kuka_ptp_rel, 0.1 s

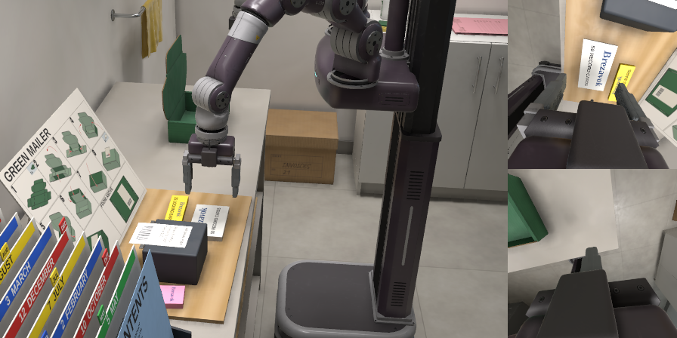R joints 11 13 30 112 1 25 -7, 376 -247 149, 1 0 -100, -8 -100 0, 0. L joints 48 44 19 77 0 40 41, 377 537 106, 0 0 -100, 100 -2 0, 94. Torso joints 772. Base. Camera 205 1858 881, 5 -88 -48, -100 -7 2

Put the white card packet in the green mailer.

R: PTP_REL {A1 -0.05, A2 -1.38, A3 -0.77, A4 0.26, A5 -0.07, A6 1.89, A7 0.12}
L: PTP_REL {A1 -0.13, A2 0.54, A3 -0.04, A4 -0.44, A5 -0.02, A6 0.03, A7 0.14}
L: GRIP(89.7)
SET_torso({t1 -10.8})
